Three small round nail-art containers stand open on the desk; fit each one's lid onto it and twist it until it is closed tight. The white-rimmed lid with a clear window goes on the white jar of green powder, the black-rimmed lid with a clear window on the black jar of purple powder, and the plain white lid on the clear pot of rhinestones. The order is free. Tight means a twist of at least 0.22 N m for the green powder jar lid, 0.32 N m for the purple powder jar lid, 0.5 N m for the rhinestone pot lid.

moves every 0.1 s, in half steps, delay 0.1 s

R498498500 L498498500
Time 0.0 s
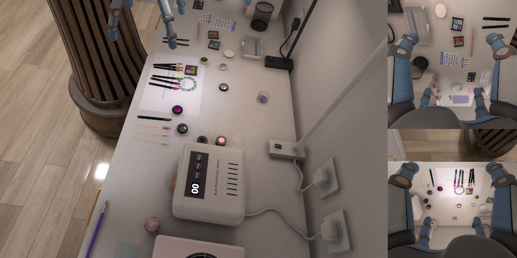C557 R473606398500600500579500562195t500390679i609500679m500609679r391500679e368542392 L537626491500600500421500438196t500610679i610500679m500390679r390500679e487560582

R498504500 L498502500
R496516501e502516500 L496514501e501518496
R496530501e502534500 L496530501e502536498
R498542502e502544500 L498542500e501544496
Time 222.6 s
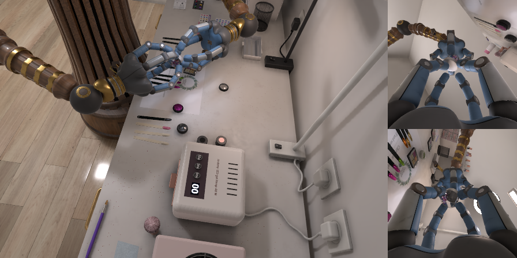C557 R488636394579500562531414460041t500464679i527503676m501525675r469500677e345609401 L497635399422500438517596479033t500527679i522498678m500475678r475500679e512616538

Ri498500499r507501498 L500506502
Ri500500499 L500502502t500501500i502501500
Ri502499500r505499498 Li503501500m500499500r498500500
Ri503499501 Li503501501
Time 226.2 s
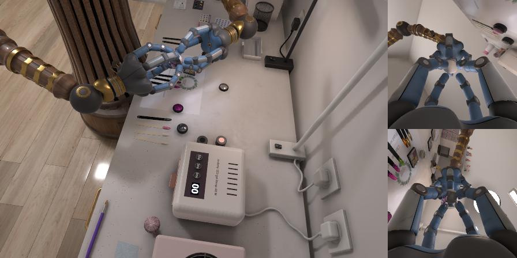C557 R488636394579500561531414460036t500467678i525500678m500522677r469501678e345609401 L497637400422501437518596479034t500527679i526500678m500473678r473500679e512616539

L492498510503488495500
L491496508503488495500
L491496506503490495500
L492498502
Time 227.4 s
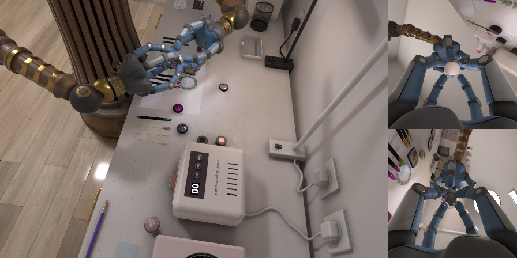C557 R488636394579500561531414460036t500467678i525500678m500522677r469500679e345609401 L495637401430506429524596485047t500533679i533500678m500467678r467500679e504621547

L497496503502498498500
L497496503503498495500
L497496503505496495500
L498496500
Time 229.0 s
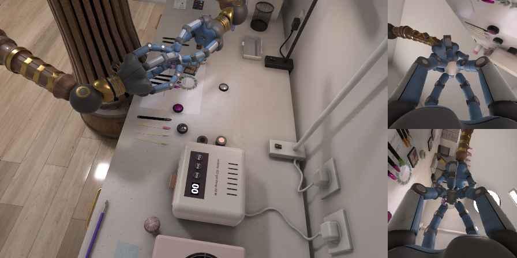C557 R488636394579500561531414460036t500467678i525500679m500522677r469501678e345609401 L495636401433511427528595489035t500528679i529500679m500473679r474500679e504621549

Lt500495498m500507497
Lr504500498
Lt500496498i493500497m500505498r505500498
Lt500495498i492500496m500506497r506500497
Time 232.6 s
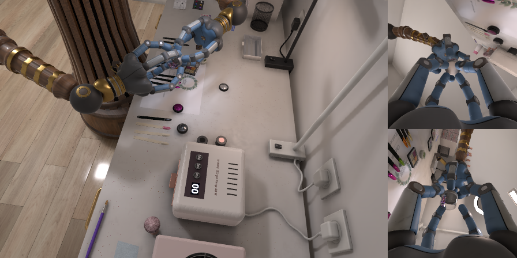C557 R488636394579500561531414460058t500460679i538500679m500538679r461500679e345609401 L494637400433511427528595489026t500523678i525500678m500477678r476500678e504621549

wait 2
R498498500 L500498502500502500500
R496498499 L500498502500504502500
R493500497498500498500 L500498502498506502500
R491500498495500497500 L500498502497508505500
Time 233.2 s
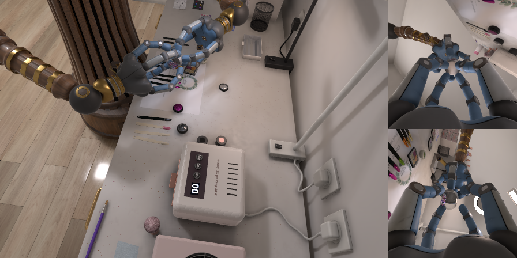C557 R488636394579500561531414460058t500461679i538500679m500539679r461500679e345609401 L495636400431510428527596488026t500523678i525500678m500477678r476500678e505620548

R491498496490500494500 L504498501495508505500e522488479
R490498494485500489500 L502500502495510505500
R489498494483500485500 L505498503495510505500
R489498496480500484500 L505498503495510507500
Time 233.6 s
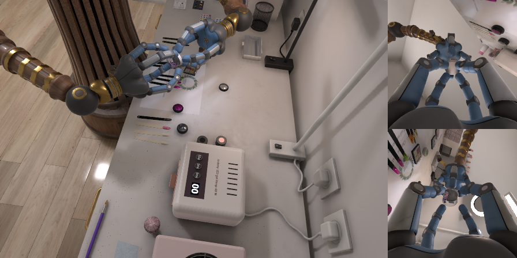C557 R486636392579500561525409468058t500461679i538500679m500539679r461500679e344609402 L495636400426505433522596483026t500523678i525500678m500477678r476500678e508618544

R491498496481500486500 L502496502495508505500
R493498497483500487500e503500497 L500498502497506503500
R496498499488500490500 L500498502498504502500
R498498500492500493500 L500498502498504502500
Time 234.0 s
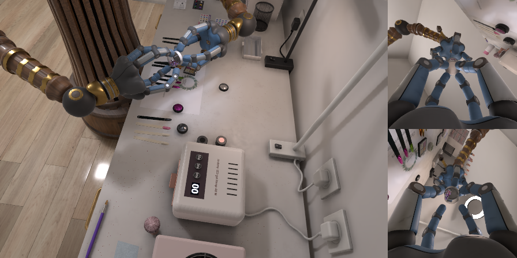C557 R484636391579500561515403481058t500461679i538500679m500539679r461500679e344610403 L496636401422501437518596479026t500523678i525500678m500477678r476500678e511617540

R498498500
hold
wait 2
Rt500506500i495500500m500494500r506500500
Rt500512500i489500500m500489500r512500500
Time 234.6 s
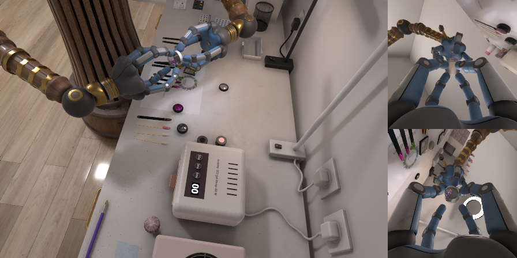C557 R484636391579500561513402483058t500461679i538500679m500539679r461500679e344611404 L496636401421500438517596479026t500523678i525500678m500477678r476500678e512616539

Rt500513500i488500500m500488500r513500500
Rt500512500i488500500m500488500r512500500
Rt500506500i494500500m500494500r506500500
Rt500500499i495500499m500495499r504500499
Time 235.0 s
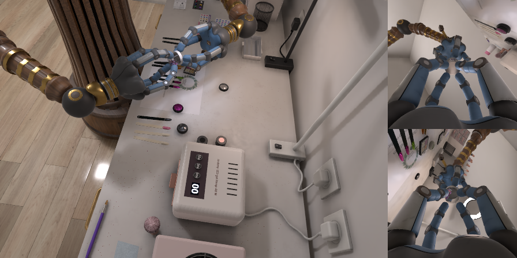C557 R484636391579500561513402483033t500474680i527500679m500527679r474500679e344611404 L496636401421500438517596479026t500523678i525500678m500477678r476499678e511616539

Rt500504497i497500497m500497497r505500497 Li487501493m501511494r511501494
Rt500507496i494500496m500494496r507500495 Li488500494m501510495r510501495
Rr506500496
Rr504500498
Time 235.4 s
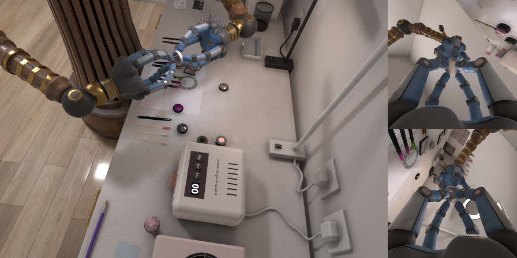C557 R484636391579500561513402483023t500478678i522500677m500521677r479500677e344611404 L496636401421500438516596479026t500523678i525500678m500477677r476500677e511616539

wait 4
R501498504
Ri495500498r505500498
Rm500496499 Li487500493m500511494r511500494
Rt500503499i494500497m500495498r507500497 Lt500491495i485500492m500513493r513500493
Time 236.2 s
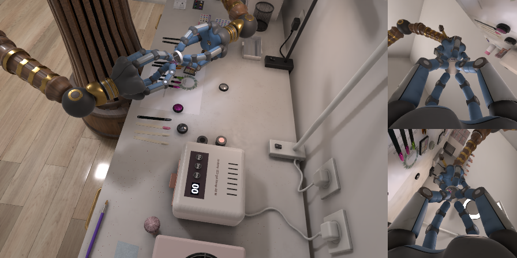C557 R484636391579500561513402483021t500480677i522500677m500520676r479500677e344611404 L496636401421500438517596479026t500523678i525500678m500477678r476500677e512616539

Ri493500497 Lt500490495i483500491m500514492r515500492
Rt500504498 Lt500489495i482500491m501515492
R501498506 L494498499
R504498507500498500500 L493498497
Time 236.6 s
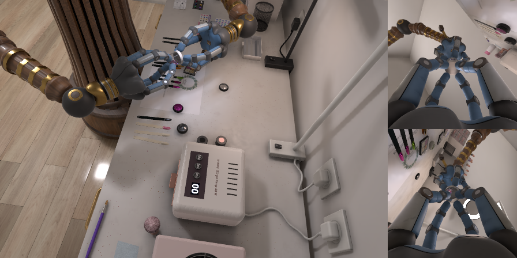C557 R484636391579500561513402483016t500480677i522501677m500516675r479501677e344611404 L496636401421500438517596479026t500523678i525499678m499477677r476500677e512616539

R508498510 L489500496
R511498512 L487500495
R512498516500496498500 L482500492
R514498519 L479500490498502500500
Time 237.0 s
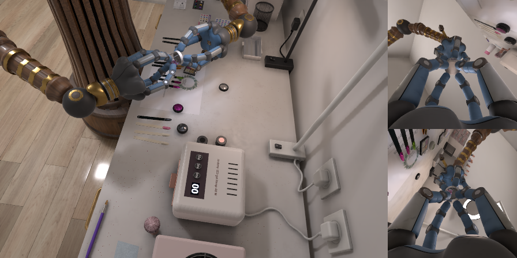C557 R485636391579500562513402483015t500481676i523501677m500516675r479501677e344610403 L496636401422500438517596479026t500523678i525499678m500477678r476499677e511616539

hold
hold
hold
hold
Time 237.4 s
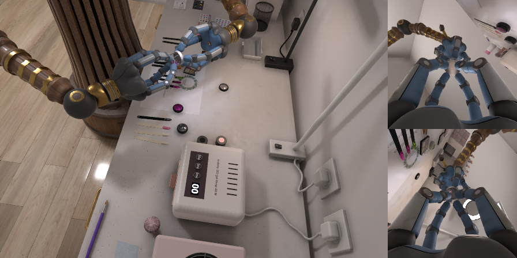C557 R485636391578500562513402484014t500482676i522501677m500516675r478501677e345610403 L497636400421499438516596478026t500522678i525499678m500476678r476499677e511616538

R510498518 L480500494
R508498517 L483500496
R507498513502500500500 L485500497
R504498511 L489500498500500500500
R502498510500500500500 L492500500
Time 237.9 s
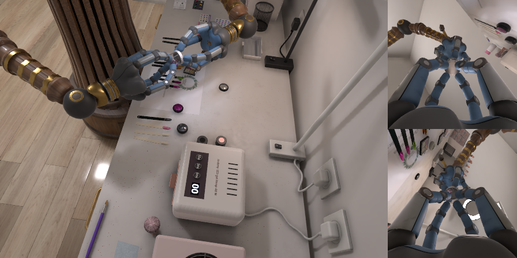C557 R485636391578500562513402483014t500482676i522500677m500516675r478501677e345611403 L496636400421499438516596478026t500522678i525499678m500477678r476499677e511616538

R502498508
R502498508500500500500 L494500499
hold
Rr508499496
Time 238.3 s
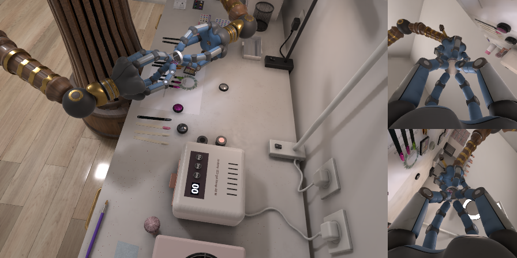C557 R484636391579500562513402483014t500482676i522500677m500516675r478501678e344611404 L496636401421499438516596478026t500522678i525499678m500477678r476499677e511617538

hold
hold
R501496506t500497500i498500498m500504501r503499498
R499496504t500489502i506500500m500513503r494499500 L496498501
R498498502500500500500t500485503i512500502m500518504r488499501 L497498503502500500500
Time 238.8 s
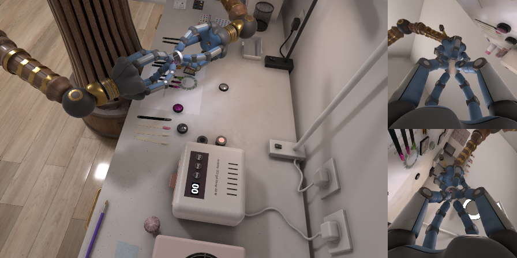C557 R484636391579500562513402483017t500480676i522500677m500518675r478500677e344611404 L496636401421499438516596478026t500522678i525499678m500477678r476499677e511617538

R496500501t500486503i512500503m500516504r487500502 L498498502
R494498499t500493501 Lt500494496i488501494m500510495r510501495
R493498497r496500501e498494492
Rm500501500
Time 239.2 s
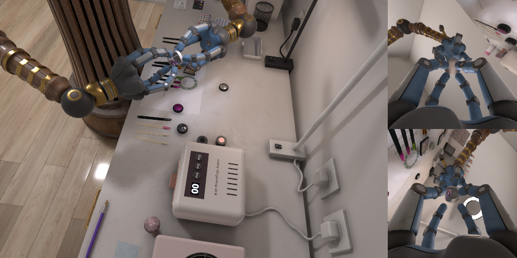C557 R483636391579500562513402483050t500465679i534500679m500535679r466500679e344611404 L496636401421500438516596479026t500523678i525500678m500477678r476499677e511617539

Ri501500500
hold
hold
hold
